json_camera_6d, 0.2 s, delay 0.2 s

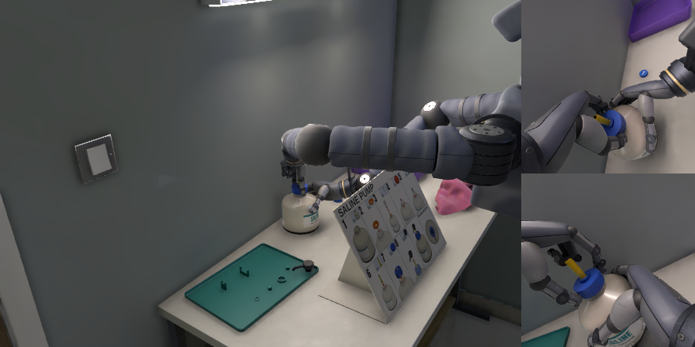R 133 96 1499, -81 56 -19, -43 -34 84, 96, tips 15 -19 120, 22 109 122, 5 109 124, -11 108 121, -28 104 102. L 122 44 1472, 5 91 40, -2 40 -91, 47, tips 29 -15 124, 20 -80 126, 4 -74 125, -10 -42 56, -22 -42 51. Base. Camera 775, -6 -92 -40
{"right": {"position": [0.133, 0.096, 1.499], "rotation": [-0.407, -0.756, -0.513, -0.427, -0.339, 0.838], "gripper": 0.096, "thumb": [0.015, -0.019, 0.120], "index": [0.022, 0.109, 0.122], "middle": [0.005, 0.109, 0.124], "ring": [-0.011, 0.108, 0.121], "little": [-0.028, 0.104, 0.102]}, "left": {"position": [0.122, 0.044, 1.472], "rotation": [0.999, -0.037, -0.040, -0.021, 0.405, -0.914], "gripper": 0.047, "thumb": [0.029, -0.015, 0.124], "index": [0.020, -0.080, 0.126], "middle": [0.004, -0.074, 0.125], "ring": [-0.010, -0.042, 0.056], "little": [-0.022, -0.042, 0.051]}, "base": [0.000, 0.000, 0.000]}

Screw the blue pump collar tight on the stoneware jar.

{"right": {"position": [0.134, 0.096, 1.499], "rotation": [-0.405, -0.757, -0.513, -0.437, -0.332, 0.836], "gripper": 0.096, "thumb": [0.011, -0.012, 0.121], "index": [0.021, 0.099, 0.125], "middle": [0.005, 0.106, 0.125], "ring": [-0.012, 0.102, 0.123], "little": [-0.028, 0.105, 0.102]}, "left": {"position": [0.126, 0.045, 1.473], "rotation": [0.998, -0.039, -0.050, -0.030, 0.400, -0.916], "gripper": 0.059, "thumb": [0.016, -0.010, 0.124], "index": [0.023, -0.083, 0.126], "middle": [0.007, -0.084, 0.125], "ring": [-0.010, -0.041, 0.062], "little": [-0.021, -0.039, 0.058]}, "base": [0.000, 0.000, 0.000]}
